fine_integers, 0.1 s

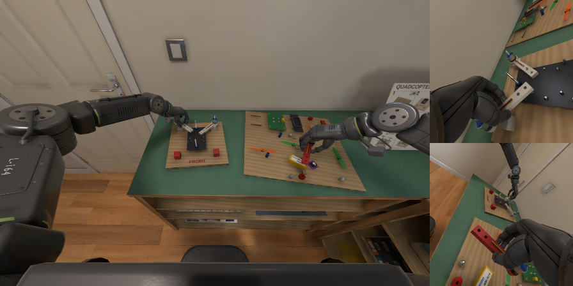R 430 -322 173, 2 3 -100, 49 87 3, 14, tips 13 27 104, 19 54 105, 6 53 104, -8 36 47, -18 35 43. L 659 159 80, 5 0 -100, -75 67 -3, 14, tips 13 -26 104, 20 -53 105, 5 -53 105, -8 -36 47, -18 -35 43. Base. Head 0 50. Camera 131 -1 564, 64 0 -77, 0 -100 0
42962,-32222,17287,8010,30255,509,1370,1266,2724,10363,1933,5379,10494,552,5329,10438,-830,3642,4720,-1834,3481,4317,65914,15931,7961,-12670,28243,-273,1367,1259,-2644,10408,1950,-5277,10503,529,-5265,10485,-815,-3603,4658,-1829,-3496,4302,0,0,0,16,8709

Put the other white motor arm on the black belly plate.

42953,-32228,17307,8008,30250,509,0,1353,3766,10039,1902,4860,10304,475,4797,10233,-843,3573,4675,-1806,3484,4322,65877,15848,7924,-12795,28189,-260,0,1388,-3697,10063,1919,-4739,10292,452,-4707,10248,-826,-3528,4701,-1802,-3501,4314,2,-7,-2,13,8708
